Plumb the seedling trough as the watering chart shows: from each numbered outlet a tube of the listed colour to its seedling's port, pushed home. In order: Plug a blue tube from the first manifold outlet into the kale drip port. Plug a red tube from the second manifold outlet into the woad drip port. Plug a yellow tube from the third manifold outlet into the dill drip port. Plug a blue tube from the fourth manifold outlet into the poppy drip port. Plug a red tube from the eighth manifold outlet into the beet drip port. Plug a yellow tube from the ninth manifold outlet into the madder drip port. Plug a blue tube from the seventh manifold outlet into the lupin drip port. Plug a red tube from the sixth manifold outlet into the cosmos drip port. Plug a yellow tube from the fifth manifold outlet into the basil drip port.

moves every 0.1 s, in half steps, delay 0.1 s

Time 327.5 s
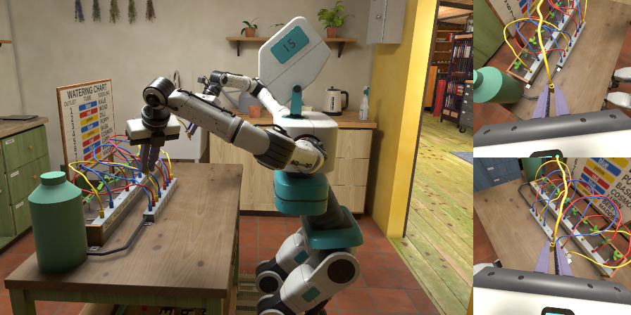C516 R449582623455578457432501573012e526543710 L434582503472583549584496554012e521556466

R453508469481518508500 L432506574522484505500
R463510454485516509500 L441506586516486505500e472500519
R471512443488514508500 L446506595513488506500e472496521
R474514440489514507500 L449506598511488506500e470496524
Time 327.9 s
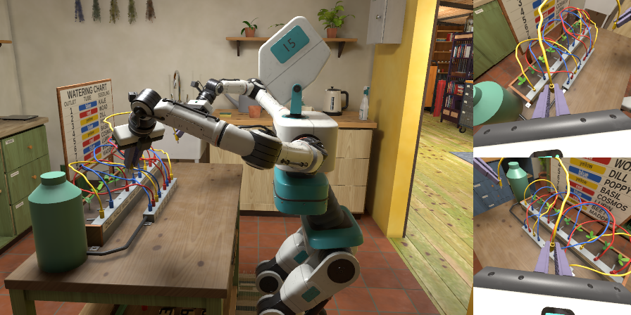C516 R438583617444568452442509581012e522544708 L419583520464573558577489563012e513557470

R475514439491514505500 L450508596511488506500e469498526
R474516440491512505500 L449508598511488506500e466496532
R475514441491512505500e466478449 L450510596511490506500e464496538
R476522450492512506500e468486451 L456516586508490506500
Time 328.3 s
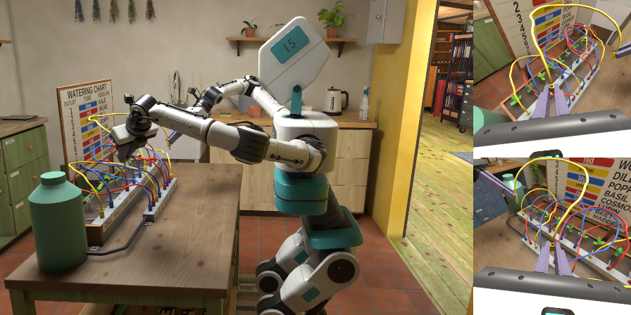C516 R433587603437562454450513586012e515539698 L407584541456567560571486569012e506556476

R480530458495510506500e467498458 L466524567505492507500
R487546474499506507500e469514472 L477538544501496508500
R492558488502502507500e471524484 L488550521497498507500
R497566495505500507500 L495560506495498506500
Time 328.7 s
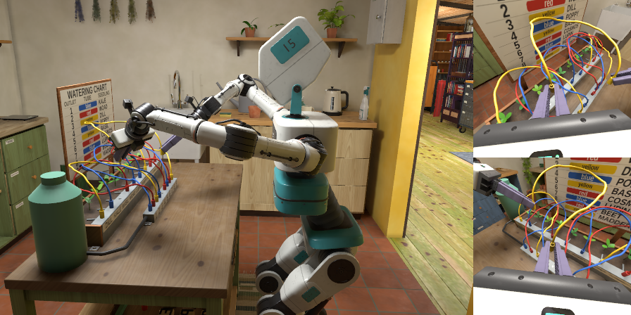C516 R428594594431558457456513589012e508538689 L399589556450563560568486572012e500557482

R498570499508500506500 L496562502494500508500
R497572500508500506500 L497564500494502508500
R497572500508500506500 L498562499492502506500
R497568500506500505500e473538489 L498560499492500506500
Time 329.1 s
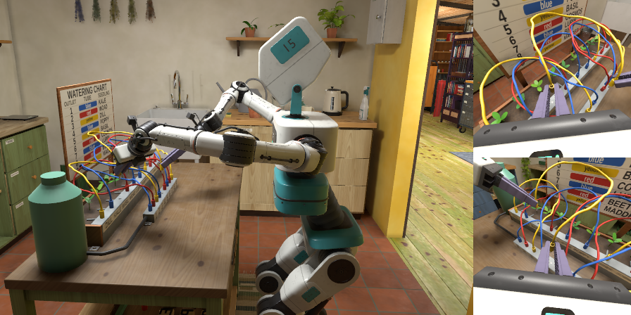C516 R428609594428556459455507589012e501547688 L398603557446562557569493573012e500561481

R497562500506500505500 L500556500493500505500
R500546500505500504500 L500542500496500505500
R500532500503500503500 L498528499497500503500
R500514500 L498514499
